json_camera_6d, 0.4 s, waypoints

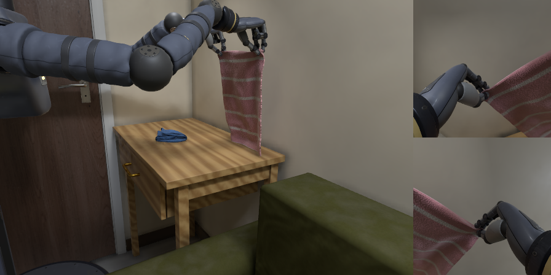R 175 -294 904, 53 69 50, 70 -69 21, 0, tips 11 33 124, 25 45 124, 6 50 126, -10 43 56, -22 42 51. L 65 -348 1092, 52 68 51, -70 69 -21, 0, tips 15 -31 124, 24 -48 125, 6 -46 125, -10 -43 56, -22 -42 51. Base. Camera 1144, 0 -96 -28
{"right": {"position": [0.175, -0.294, 0.904], "rotation": [-0.490, -0.237, 0.839, 0.695, -0.687, 0.212], "gripper": 0.000, "thumb": [0.011, 0.033, 0.124], "index": [0.025, 0.045, 0.124], "middle": [0.006, 0.050, 0.126], "ring": [-0.010, 0.043, 0.056], "little": [-0.022, 0.042, 0.051]}, "left": {"position": [0.065, -0.348, 1.092], "rotation": [0.488, 0.246, -0.837, -0.697, 0.687, -0.205], "gripper": 0.000, "thumb": [0.015, -0.031, 0.124], "index": [0.024, -0.048, 0.125], "middle": [0.006, -0.046, 0.125], "ring": [-0.010, -0.043, 0.056], "little": [-0.022, -0.042, 0.051]}, "base": [0.000, 0.000, 0.000]}

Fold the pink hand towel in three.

{"right": {"position": [0.111, -0.257, 0.876], "rotation": [-0.489, -0.236, 0.840, 0.731, -0.637, 0.247], "gripper": 0.000, "thumb": [0.019, 0.067, 0.109], "index": [0.019, 0.034, 0.118], "middle": [0.005, 0.032, 0.116], "ring": [-0.010, 0.043, 0.056], "little": [-0.021, 0.041, 0.051]}, "left": {"position": [-0.001, -0.310, 1.068], "rotation": [0.497, 0.249, -0.831, -0.730, 0.638, -0.246], "gripper": 0.000, "thumb": [0.018, -0.062, 0.111], "index": [0.018, -0.033, 0.118], "middle": [0.004, -0.032, 0.116], "ring": [-0.010, -0.043, 0.056], "little": [-0.021, -0.042, 0.051]}, "base": [0.000, 0.000, 0.000]}
